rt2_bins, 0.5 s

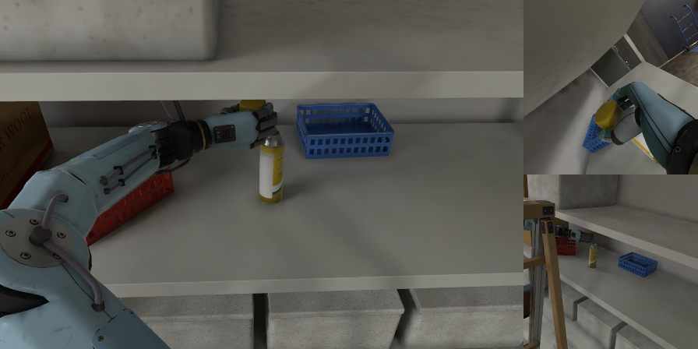R 263 -773 242, -43 -89 -13, -90 42 13, 48, tips 15 10 124, 21 73 125, 4 73 125, -13 73 122, -28 68 109. Camera 293 -22 617, -5 -81 -59, -100 5 1

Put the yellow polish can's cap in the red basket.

0 172 138 114 167 164 179 168 128 128 128 128 128 128 128 128 128 128 128 128 128 128 128
